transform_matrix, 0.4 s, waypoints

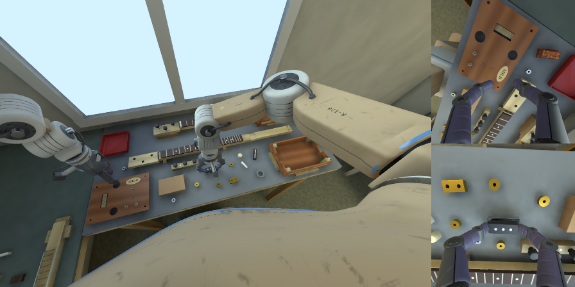R 333 -58 37, 0 0 -100, 1 100 0, 46, tips 0 -31 146, 0 31 146. L 361 309 131, 0 0 -100, 86 51 0, 34, tips 0 26 146, 0 -25 147. Base. Head -14 57. Camera 84 -15 645, 52 -13 -84, -25 -97 0
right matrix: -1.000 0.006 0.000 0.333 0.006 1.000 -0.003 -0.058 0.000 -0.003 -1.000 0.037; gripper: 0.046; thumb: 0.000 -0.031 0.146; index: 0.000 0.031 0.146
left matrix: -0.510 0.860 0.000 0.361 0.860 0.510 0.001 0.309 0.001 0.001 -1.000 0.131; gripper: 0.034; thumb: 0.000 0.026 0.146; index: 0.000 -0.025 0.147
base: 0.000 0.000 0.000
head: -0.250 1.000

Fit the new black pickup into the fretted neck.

right matrix: -0.948 -0.319 0.001 0.350 -0.319 0.948 -0.003 -0.088 0.000 -0.003 -1.000 0.092; gripper: 0.031; thumb: 0.000 -0.014 0.141; index: 0.000 0.006 0.139
left matrix: -0.510 0.860 0.000 0.361 0.860 0.510 0.002 0.309 0.002 0.001 -1.000 0.131
head: -0.249 1.000
